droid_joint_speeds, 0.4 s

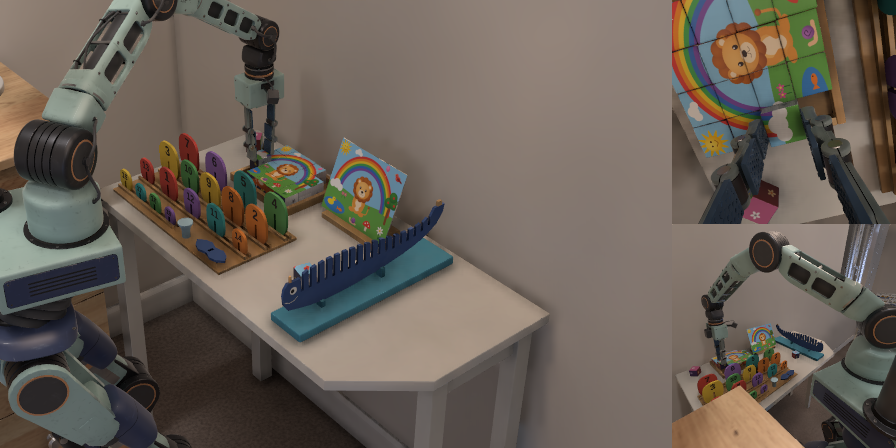R joints -42 57 -17 70 18 56 100, 548 337 74, -1 0 -100, -98 -22 1, 35. Torso joints 336. Base. Camera -292 -1671 1312, 38 74 -55, 89 -45 1

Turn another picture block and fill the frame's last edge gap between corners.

[0.01, 0.04, 0.01, -0.01, 0.01, -0.03, 0.00, 0.82, 0.000, 0.000, 0.000, 0.000]
